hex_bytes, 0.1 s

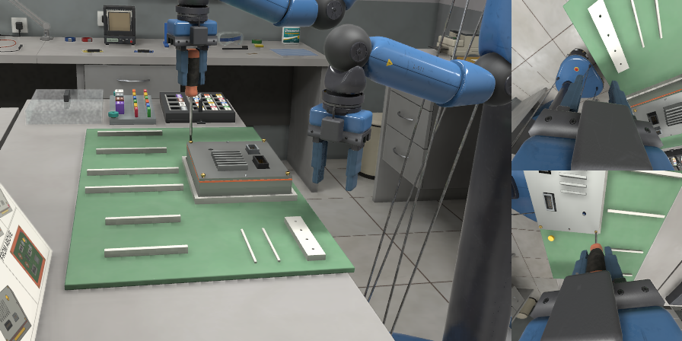R -124 279 1341, 0 100 0, -88 0 -47, 30. L 154 374 1021, 0 100 0, -88 0 48, 50. Base. Camera 1342, 2 34 94, 100 -5 0

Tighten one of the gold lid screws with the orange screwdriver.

80480280D7FB819773FEA800800800800800800772800800800
